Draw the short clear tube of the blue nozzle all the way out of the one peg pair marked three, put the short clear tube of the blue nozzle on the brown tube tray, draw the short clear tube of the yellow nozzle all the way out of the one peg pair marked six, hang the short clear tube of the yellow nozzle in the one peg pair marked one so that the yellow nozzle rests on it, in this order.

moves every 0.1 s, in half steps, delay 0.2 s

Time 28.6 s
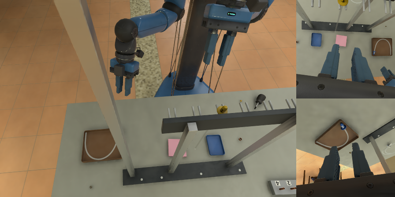C557 R481646354490589455591490459026e532614443 L547585336488586450401491507026e595589406

hold
hold
hold
hold
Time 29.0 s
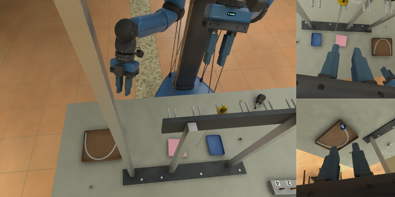C557 R481646354490589455591490459026e532614443 L547585336488586450401491507026e595589406

done
